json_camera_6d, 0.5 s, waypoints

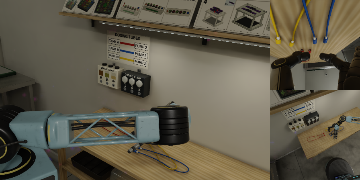R 19 273 1357, -60 59 54, -56 17 -81, 27, tips 0 -27 158, 30 125 157, 0 24 160, -30 125 157. Base. Camera 1632, 5 -93 -37
{"arm": {"position": [0.019, 0.273, 1.357], "rotation": [0.572, 0.787, -0.230, -0.563, 0.174, -0.808], "gripper": 0.027, "thumb": [0.000, -0.027, 0.158], "index": [0.030, 0.125, 0.157], "middle": [0.000, 0.024, 0.160], "ring": [-0.030, 0.125, 0.157]}, "base": [0.000, 0.000, 0.000]}

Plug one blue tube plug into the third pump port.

{"arm": {"position": [0.031, 0.306, 1.364], "rotation": [0.602, 0.773, -0.198, -0.507, 0.179, -0.843], "gripper": 0.027, "thumb": [0.000, -0.027, 0.158], "index": [0.030, 0.125, 0.157], "middle": [0.000, 0.024, 0.161], "ring": [-0.030, 0.125, 0.157]}, "base": [0.000, 0.000, 0.000]}
